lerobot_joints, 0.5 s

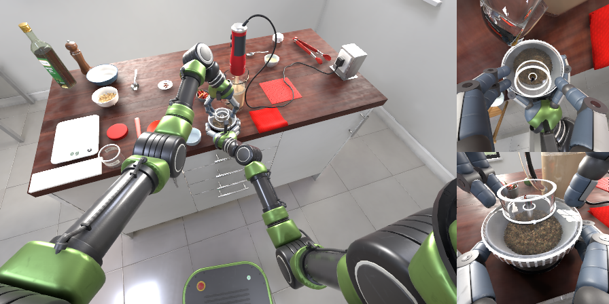R joints -12 3 97 50 -36 51, 693 -74 24, 95 -3 -31, -4 -100 0, 110, tips 0 -64 146, 12 63 147, -12 62 147. L joints -20 57 45 41 -100 97, 697 -75 88, 0 -1 -100, -35 -94 1, 70, tips 0 44 145, 12 -43 146, -12 -42 146. Torso joints 633. Base. Head -9 56. Camera 105 -11 696, 55 -8 -83, -15 -99 0
{"right_j1.pos": -12.0, "right_j2.pos": 3.4, "right_j3.pos": 96.6, "right_j4.pos": 49.6, "right_j5.pos": -35.9, "right_j6.pos": 51.1, "right_grip.pos": 87, "right_thumb_x.pos": 0.0, "right_thumb_y.pos": -64.2, "right_thumb_z.pos": 145.7, "right_index_x.pos": 11.5, "right_index_y.pos": 62.9, "right_index_z.pos": 146.5, "right_middle_x.pos": -11.5, "right_middle_y.pos": 62.3, "right_middle_z.pos": 146.6, "left_j1.pos": -19.6, "left_j2.pos": 57.3, "left_j3.pos": 45.4, "left_j4.pos": 41.2, "left_j5.pos": -100.2, "left_j6.pos": 97.4, "left_grip.pos": 55, "left_thumb_x.pos": 0.0, "left_thumb_y.pos": 44.1, "left_thumb_z.pos": 145.4, "left_index_x.pos": 11.5, "left_index_y.pos": -42.7, "left_index_z.pos": 146.3, "left_middle_x.pos": -11.5, "left_middle_y.pos": -42.3, "left_middle_z.pos": 146.5, "t1.pos": 632.9, "forward.pos": 0.0, "left.pos": 0.0, "turn_left.pos": 0.0, "pan.pos": -8.5, "tilt.pos": 56.1}

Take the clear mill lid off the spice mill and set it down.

{"right_j1.pos": -12.0, "right_j2.pos": 3.4, "right_j3.pos": 96.6, "right_j4.pos": 49.5, "right_j5.pos": -35.9, "right_j6.pos": 51.1, "right_grip.pos": 70, "right_thumb_x.pos": 0.0, "right_thumb_y.pos": -60.2, "right_thumb_z.pos": 145.7, "right_index_x.pos": 11.5, "right_index_y.pos": 55.2, "right_index_z.pos": 146.5, "right_middle_x.pos": -11.5, "right_middle_y.pos": 54.6, "right_middle_z.pos": 146.6, "left_j1.pos": -19.7, "left_j2.pos": 57.2, "left_j3.pos": 45.3, "left_j4.pos": 41.1, "left_j5.pos": -100.0, "left_j6.pos": 97.4, "left_grip.pos": 45, "left_thumb_x.pos": 0.0, "left_thumb_y.pos": 36.5, "left_thumb_z.pos": 145.4, "left_index_x.pos": 11.5, "left_index_y.pos": -35.3, "left_index_z.pos": 146.3, "left_middle_x.pos": -11.5, "left_middle_y.pos": -35.0, "left_middle_z.pos": 146.5, "t1.pos": 632.9, "forward.pos": -0.1, "left.pos": 0.0, "turn_left.pos": 0.0, "pan.pos": -8.5, "tilt.pos": 56.1}
